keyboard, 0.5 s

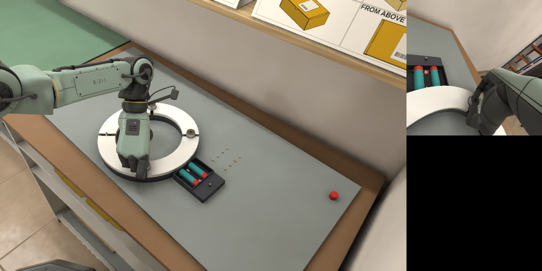R -127 703 547, 1 100 0, -4 0 -100, 9, tips 21 36 128, 24 74 130, 8 54 76, -14 52 67. Base. Camera 1510, 4 72 69, 100 -5 0

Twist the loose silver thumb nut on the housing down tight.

> w3 e31 x9
